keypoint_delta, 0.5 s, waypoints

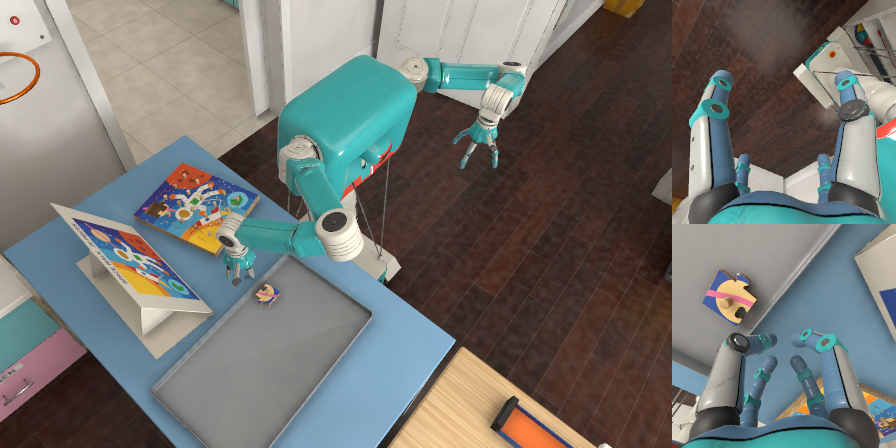R -212 1205 670, -1 100 1, -75 -1 66, 26, tips 0 -19 123, 20 0 123, 0 20 123, -20 0 123. L 488 1066 1039, 0 100 0, -65 0 -76, 126, tips 0 73 123, 73 0 123, 0 -73 123, -73 0 123. Base. Camera 1277, 4 82 58, 100 -5 0

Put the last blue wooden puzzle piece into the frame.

R572510463518500522487501476t500499500i501500500m500501500 L500500500 B500500500
